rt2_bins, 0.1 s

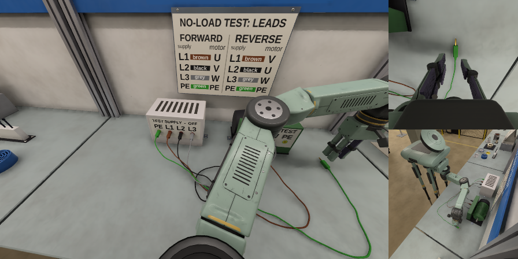R 637 -469 81, -2 1 -100, 9 -100 -1, 34. Base. Head 7 40. Camera 241 10 476, 76 9 -64, 12 -99 0

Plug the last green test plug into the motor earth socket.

0 128 128 126 128 128 128 182 128 128 128 128 128
